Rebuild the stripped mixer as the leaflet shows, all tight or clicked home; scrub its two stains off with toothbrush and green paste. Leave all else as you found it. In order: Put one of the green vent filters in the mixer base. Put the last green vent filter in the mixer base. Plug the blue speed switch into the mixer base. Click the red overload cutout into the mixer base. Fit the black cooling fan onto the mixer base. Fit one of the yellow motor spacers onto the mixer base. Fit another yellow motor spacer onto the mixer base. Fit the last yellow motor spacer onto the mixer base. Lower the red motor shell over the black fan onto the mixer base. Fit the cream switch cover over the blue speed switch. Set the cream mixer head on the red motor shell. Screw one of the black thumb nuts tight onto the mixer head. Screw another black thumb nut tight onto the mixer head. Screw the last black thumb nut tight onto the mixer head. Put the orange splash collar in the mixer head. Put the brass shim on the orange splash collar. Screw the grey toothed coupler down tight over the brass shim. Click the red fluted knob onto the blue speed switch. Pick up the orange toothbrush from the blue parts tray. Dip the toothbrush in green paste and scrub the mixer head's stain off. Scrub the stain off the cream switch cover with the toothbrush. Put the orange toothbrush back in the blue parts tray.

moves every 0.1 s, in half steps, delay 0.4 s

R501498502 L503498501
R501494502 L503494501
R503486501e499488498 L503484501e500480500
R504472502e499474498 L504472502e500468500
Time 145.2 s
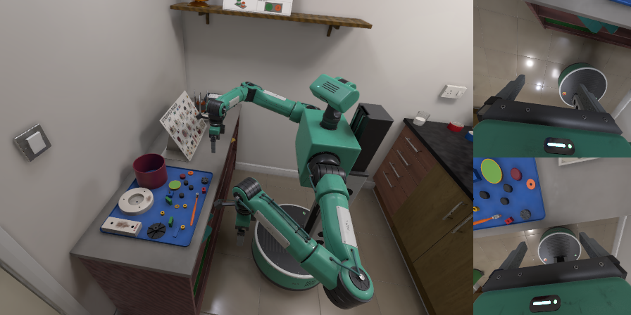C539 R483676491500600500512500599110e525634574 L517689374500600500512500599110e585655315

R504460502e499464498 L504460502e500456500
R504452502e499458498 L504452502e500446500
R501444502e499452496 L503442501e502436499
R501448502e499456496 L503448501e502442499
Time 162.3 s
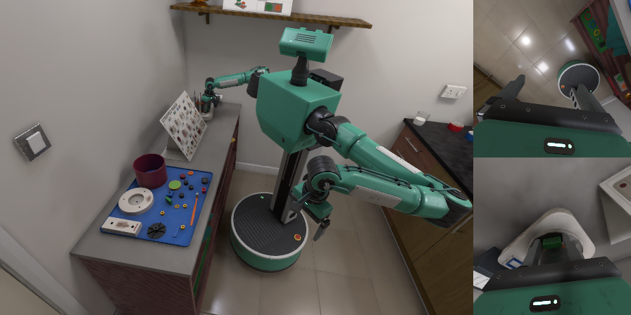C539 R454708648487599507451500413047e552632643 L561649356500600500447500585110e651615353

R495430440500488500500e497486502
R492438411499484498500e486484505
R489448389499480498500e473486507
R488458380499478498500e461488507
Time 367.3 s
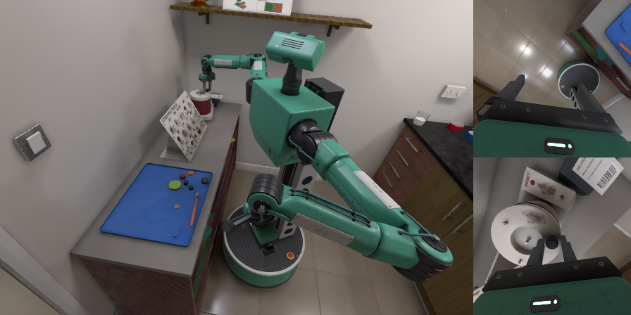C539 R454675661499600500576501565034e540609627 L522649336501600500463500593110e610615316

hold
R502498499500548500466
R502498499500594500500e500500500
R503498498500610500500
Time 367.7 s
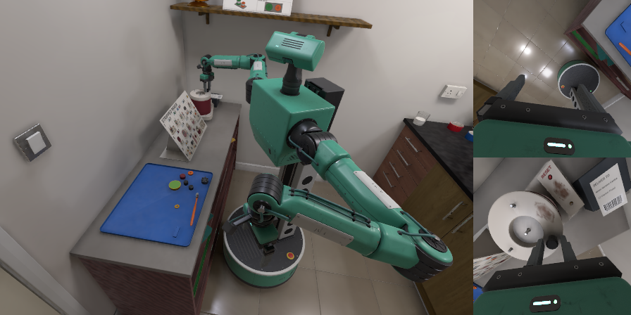C539 R454675662499600500555501584034e540609627 L522649336501600500463500593110e610616316

R503498498500608500500
R503498498500610500500e500498500
R502498499500610500500
R502498499500610500500
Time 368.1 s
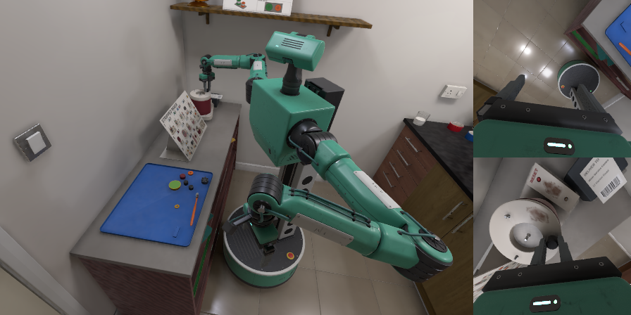C539 R454675662499600500580501560024e540608627 L522649336501600500463500593110e610615316

R502498499500610500500e502496499
R502498499500610500500
R502498499500610500500e502496499
R502498499500610500500
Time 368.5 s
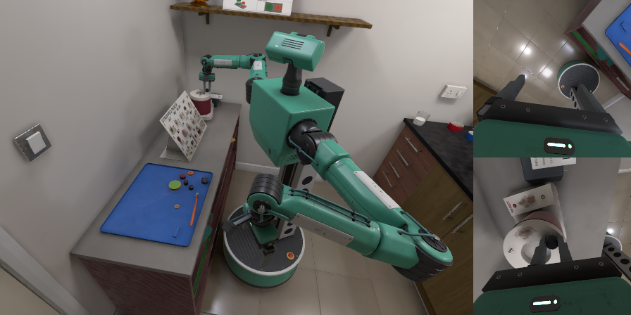C539 R454675662499600500598501482024e540607627 L522649336501600500463500593110e610615316

R502498499500610500500e502498499
R502498499500612500500
R502498499500610500500
R502498499501610502500e502492499
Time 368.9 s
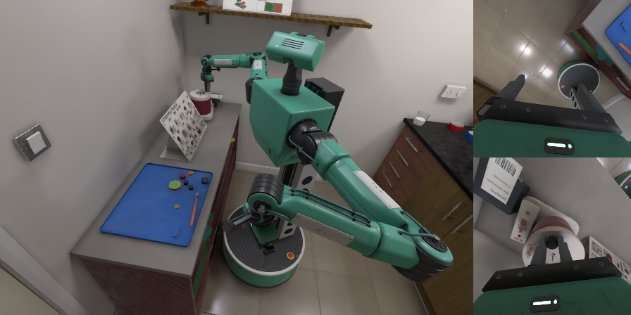C539 R454675662499600500554500416024e540606627 L522649336501600500463500593110e610615316

R502498499500610500500
R502498499500612500500e497494499
R502498499501610502500
R502498499500610500500e497494499
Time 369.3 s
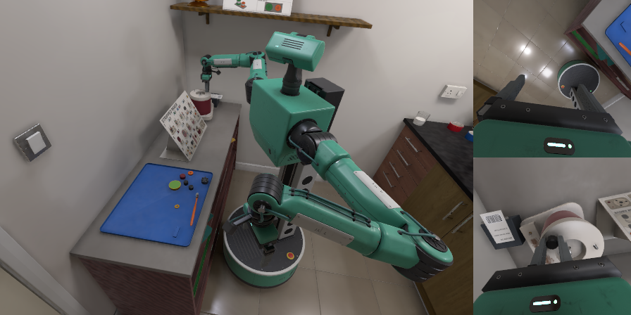C539 R454675661500600500484500401024e540604627 L522649336501600500463500593110e610615316

R502498499500610500500
R502498499501610502500e500496500
R502498499500612500500
R502498499500612500500
